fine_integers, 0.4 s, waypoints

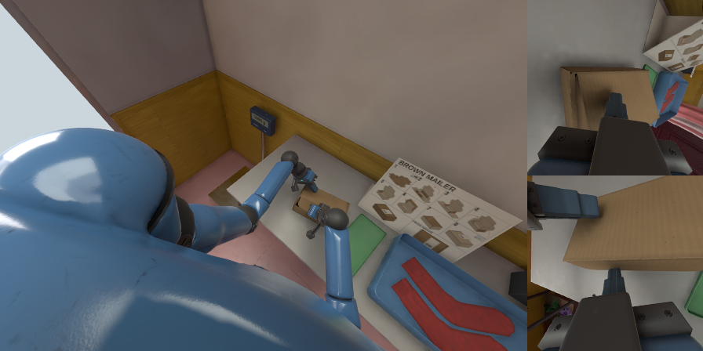R 475 11 107, 36 31 -88, 12 -95 -28, 0. L 592 45 116, 13 -65 -75, -12 -76 63, 0. Base. Camera 91 37 857, 49 29 -82, 51 -86 0
47451,1087,10669,-27775,-911,-5545,0,59178,4472,11570,24324,-818,2158,0,0,0,0

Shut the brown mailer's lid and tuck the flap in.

47992,1032,10771,-27788,-896,-5506,29,59092,4457,11251,24401,-784,2159,34,43,16,2
